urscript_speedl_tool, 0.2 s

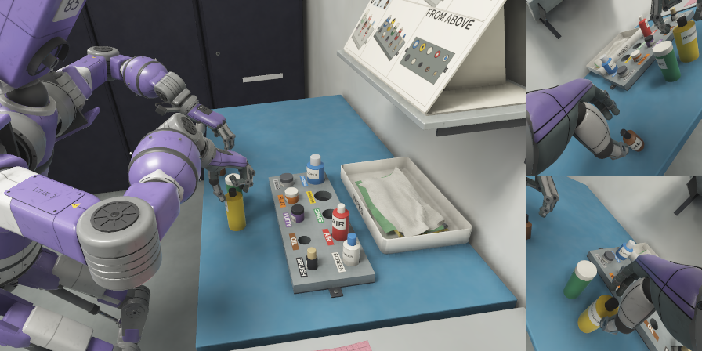R -111 491 741, 4 100 3, 80 -5 59, 45, tips 15 17 125, 24 77 125, 7 76 125, -10 41 66. L -179 509 1003, 11 99 -3, -95 11 28, 48, tips 15 -15 125, 24 -78 126, 7 -79 126, -10 -40 66. Base. Camera 597, -4 52 85, 100 8 0

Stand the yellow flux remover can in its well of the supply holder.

speedl(in_tool([-0.004, -0.001, 0.002, 0.00, 0.00, 0.00]), a=5) # right
rq_move(163) # right
set_thumb([0.000, 0.029, 0.000]) # right
set_index([-0.002, -0.026, -0.002]) # right
set_middle([0.000, -0.025, 0.000]) # right
set_ring([0.000, 0.000, 0.000]) # right
speedl(in_tool([0.000, 0.000, 0.000, 0.00, 0.00, 0.00]), a=5) # left
rq_move(127) # left
set_thumb([0.000, 0.000, 0.000]) # left
set_index([0.000, 0.000, 0.000]) # left
set_middle([0.000, 0.000, 0.000]) # left
set_ring([0.000, 0.000, 0.000]) # left
set_base([0.000, 0.000, 0.00])
